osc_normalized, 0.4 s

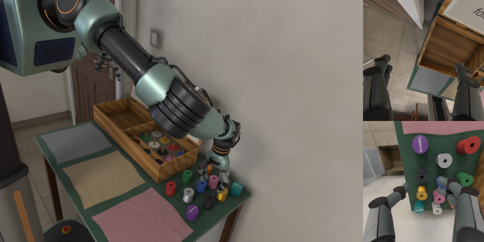R 305 -568 121, 0 1 -100, 31 95 1, 55, tips 0 -36 146, 12 36 146, -12 36 146. L 559 188 258, 0 0 -100, 0 -100 0, 126, tips 0 75 145, 12 -74 147, -12 -74 147. Base. Camera -342 -724 736, 78 38 -50, 50 -86 13

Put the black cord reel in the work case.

[0.013, -0.033, -0.343, 0.000, 0.000, 0.000, 0.09, 0.000, 0.000, 0.000, 0.000, 0.000, 0.000, 0.000, 0.000, 0.000, 0.000, 0.000, 0.000, 0.000, 0.000, 0.000, -1.00, 0.000, 0.000, 0.000, 0.000, 0.000, 0.000, 0.000, 0.000, 0.000, 0.000, 0.000, 0.000]
